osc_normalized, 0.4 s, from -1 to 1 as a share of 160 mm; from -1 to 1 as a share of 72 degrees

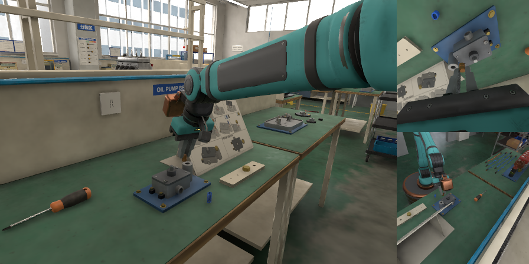R 689 -323 127, 37 -15 -92, 39 92 0, 13. Camera 289 212 390, 53 -80 -28, -83 -56 4

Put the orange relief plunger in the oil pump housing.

[0.080, -0.197, -0.127, -0.001, 0.000, -0.033, 0.87]
